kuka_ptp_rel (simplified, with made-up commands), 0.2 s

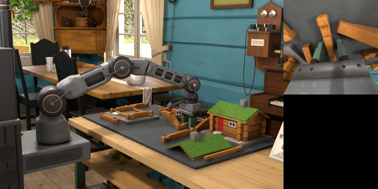R joints 19 58 53 0 69 -18, 637 -203 29, 0 0 -100, 3 100 0, 34. Torso joints 447. Base. Camera -503 -1430 487, 57 80 -19, 82 -58 0

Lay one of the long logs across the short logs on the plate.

PTP_REL {A1 -0.02, A2 0.05, A3 -0.08, A4 -0.01, A5 0.06, A6 0.02}
GRIP(0.1)
